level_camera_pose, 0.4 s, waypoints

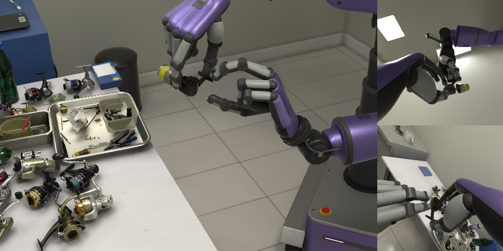R -18 748 1457, -14 99 2, -70 -9 -71, 58, tips 27 25 218, 26 139 219, 11 79 109, -18 75 98, -39 74 89. L 54 769 1424, -99 -14 1, -14 99 2, 54, tips 27 -42 218, 41 -122 219, 11 -122 219, -17 -70 116, -38 -68 105. Camera 1063, -2 53 85, 100 4 0
R495687614486599502430491429058t500500500i500500500m500500500r500500500l500500500 L513692606401486501486599502054t500500500i500500500m500500500r500500500l500500500

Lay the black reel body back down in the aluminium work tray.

R461702626485599506410489457043t501532495i503468495m500499501l501500500 Lt500499500l501501499
